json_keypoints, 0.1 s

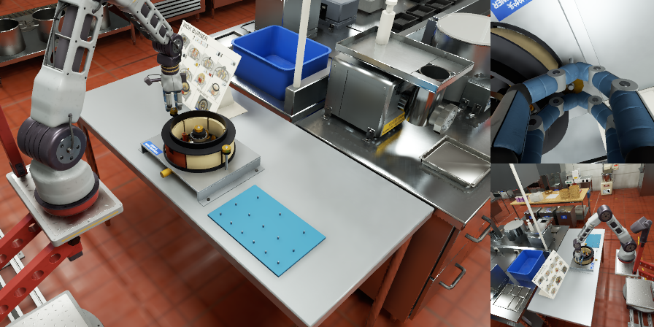R 740 144 148, 0 1 -100, 41 91 0, 0, tips 20 1 141, 18 8 148, -18 8 147, -18 1 142. Base. Camera 31 -988 1012, 52 55 -65, 74 -67 3
{"arm": {"points": [739.8, 142.9, 267.7, 735.5, 134.4, 147.7, 743.7, 152.7, 147.8], "thumb": [19.7, 1.0, 141.0], "index": [18.4, 7.9, 147.6], "middle": [-18.4, 8.1, 146.5], "ring": [-18.4, 0.9, 142.4]}, "base": [0.0, 0.0, 0.000]}

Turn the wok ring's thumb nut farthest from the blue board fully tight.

{"arm": {"points": [739.5, 142.1, 266.2, 734.2, 131.4, 146.2, 744.1, 153.7, 146.2], "thumb": [18.7, -17.0, 145.5], "index": [18.4, 14.9, 145.1], "middle": [-18.4, 15.2, 145.0], "ring": [-18.4, -15.7, 144.9]}, "base": [0.0, -0.1, 0.000]}
